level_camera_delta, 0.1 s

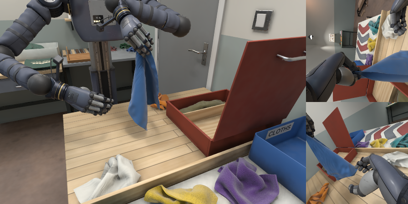R -178 321 637, 65 46 60, 68 0 -74, 51, tips 15 14 124, 21 79 125, 4 80 126, -12 80 122, -28 82 109. L -30 155 685, 64 77 0, 0 0 100, 0, tips 13 -42 124, 22 -48 125, 5 -51 127, -12 -47 122, -28 -49 109. Base. Camera 1304, 0 46 89, 100 -1 0

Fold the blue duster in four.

R500500500500500500499t500500500i500500500m500500500r500500500l500500500 L500500500500500500500t507467482i496520490m500515492r500500500l500499500 B500500500
